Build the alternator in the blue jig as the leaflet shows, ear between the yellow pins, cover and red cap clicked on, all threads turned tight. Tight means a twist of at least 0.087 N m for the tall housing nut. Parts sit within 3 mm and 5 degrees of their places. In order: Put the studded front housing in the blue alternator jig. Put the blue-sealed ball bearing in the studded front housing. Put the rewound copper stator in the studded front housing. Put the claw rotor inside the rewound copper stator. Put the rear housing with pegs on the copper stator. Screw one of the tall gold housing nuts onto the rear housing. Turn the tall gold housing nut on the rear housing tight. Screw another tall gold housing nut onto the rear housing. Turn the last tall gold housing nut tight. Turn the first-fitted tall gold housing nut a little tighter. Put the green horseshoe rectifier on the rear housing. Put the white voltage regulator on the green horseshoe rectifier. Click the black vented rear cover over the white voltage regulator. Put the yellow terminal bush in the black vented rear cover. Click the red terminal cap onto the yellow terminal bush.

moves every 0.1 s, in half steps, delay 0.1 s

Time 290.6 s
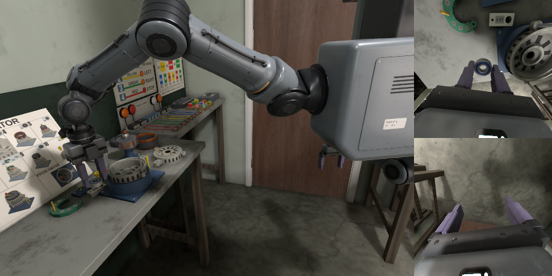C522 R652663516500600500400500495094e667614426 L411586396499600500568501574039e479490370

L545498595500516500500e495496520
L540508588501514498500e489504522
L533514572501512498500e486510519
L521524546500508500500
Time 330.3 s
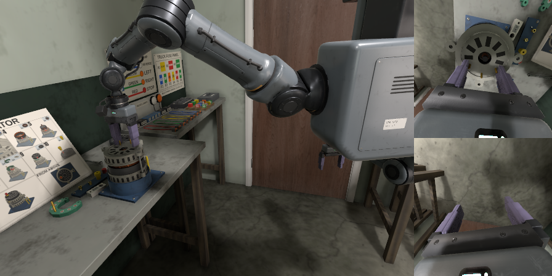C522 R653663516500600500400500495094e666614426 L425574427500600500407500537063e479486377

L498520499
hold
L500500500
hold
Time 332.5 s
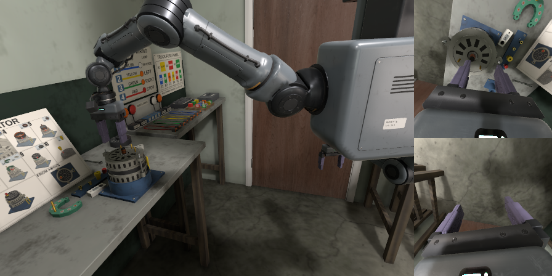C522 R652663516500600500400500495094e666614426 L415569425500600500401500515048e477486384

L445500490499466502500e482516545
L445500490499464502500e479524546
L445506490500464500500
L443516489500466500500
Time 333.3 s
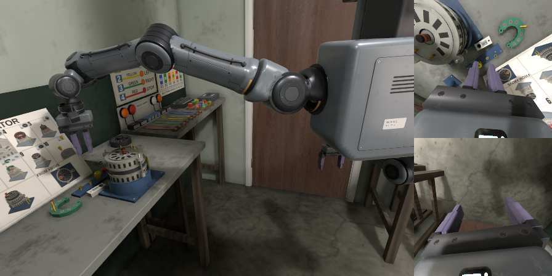C522 R652663516500600500400500495094e667614426 L390577421501600500407501462022e467502406

L456584492501472503500
L462578493502476501500
L474558496502486501500
L489536498501494503500
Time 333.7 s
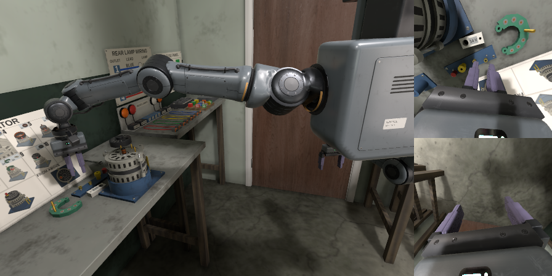C522 R652663516500600500400500495094e667614426 L381595419501600500417501444022e463519412

L495516504
L498506503500500500500
L499500502
hold
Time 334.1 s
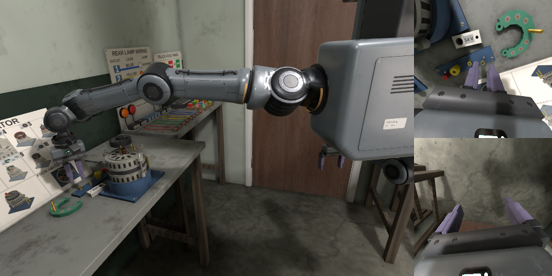C522 R652663516500600500400500495094e666614426 L380600418500600500419500441022e463522411

hold
hold
L499508502500498500500
L499516502500494500500
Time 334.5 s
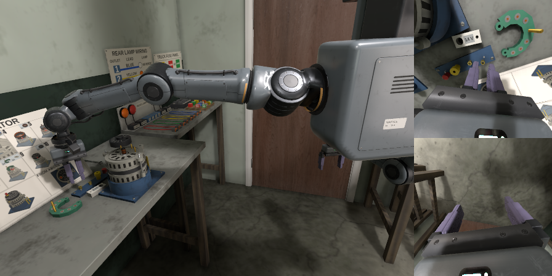C522 R652663516500600500400500495094e666614426 L379600419500600500419500441022e463522411

L500528500500494500500
L499534502502496501500
L500530500
L499520502
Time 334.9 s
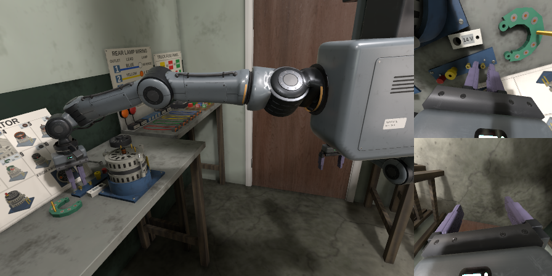C522 R652663516500600500400500495094e666614426 L379606419500600500421500438022e462525411

hold
L500502500
hold
hold
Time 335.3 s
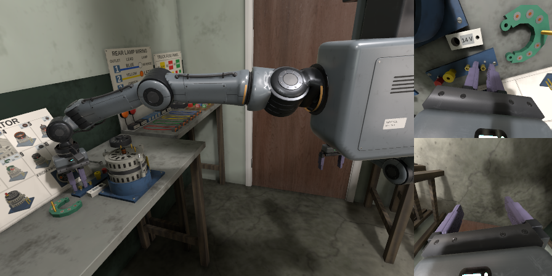C522 R652663516500600500400500495094e666614426 L379608419500600500421500438022e462526411

hold
L500500500500500500478
hold
hold
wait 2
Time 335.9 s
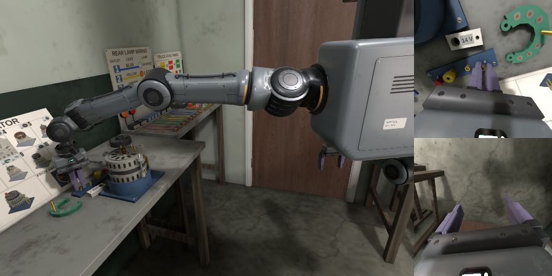C522 R652663516500600500400500495094e666614426 L379608419500600500421500438011e462526411

hold
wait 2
L503484499500498500500
L506464501500494500500
L515436507500486500500
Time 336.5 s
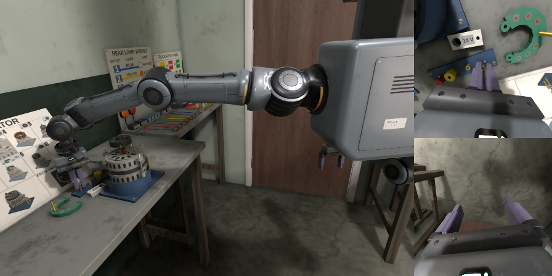C522 R653663516500600500400500495094e666614426 L380606419500600501422500437010e462525410

L525412508498478499500
L534402509498470499500
L540400511499466497500e513432487
L545402511499466497500e519422476
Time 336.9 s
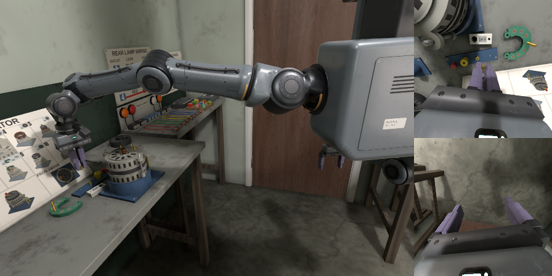C522 R652663516500600500400500495094e666614426 L385587421499600501435500424010e464515410

L544410508498464499500e523420470
L544434508500462500500e520432463
L545460511501462498500e522446457
L545482511501464498500e518458455
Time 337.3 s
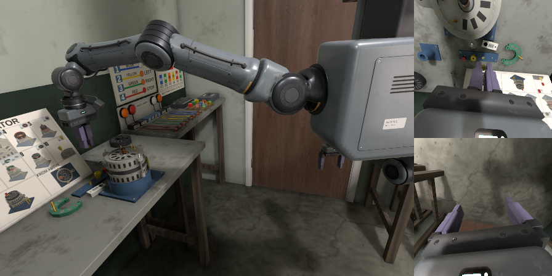C522 R652663516500600500400500495094e666614426 L395570423499600501459500409010e468498403

L543494510500464500500e515468456
L539498510500468500500e514476462
L530502509500474500500e512482472
L517508506501482498500e507492485
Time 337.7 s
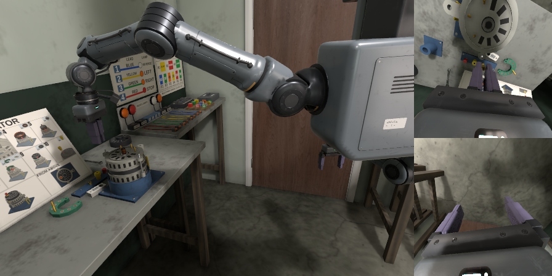C522 R652663516500600500400500495094e666614426 L404568425499600500483500401010e472491393

L508514502e502500492
L503514502500498500500e500502496
L500510500
L500506500
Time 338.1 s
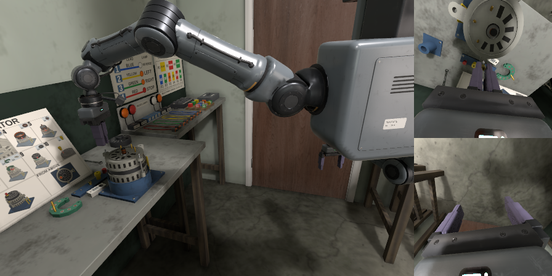C522 R652663516500600500400500495094e666614426 L406571426500600500489500401010e473490391

L500504500
hold
hold
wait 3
L500504500
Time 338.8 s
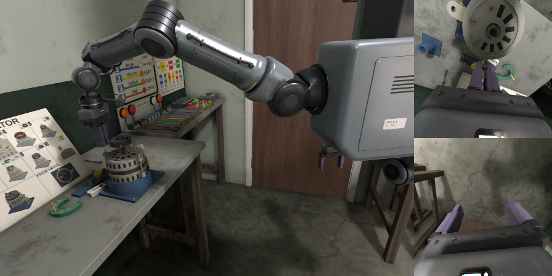C522 R652663516500600500400500495094e666614426 L405572426500600500489500401010e473490391

L500510500
L500514500
L500516500
L500518500
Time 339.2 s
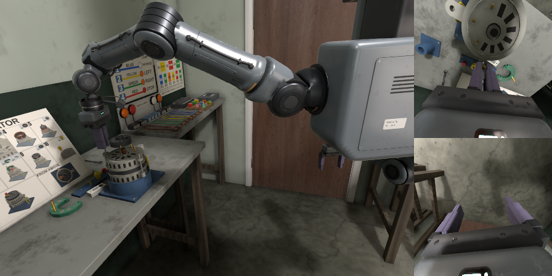C522 R652663516500600500400500495094e666614426 L406574426500600500489500401010e472491390

L500518500
L500512500
hold
hold
hold
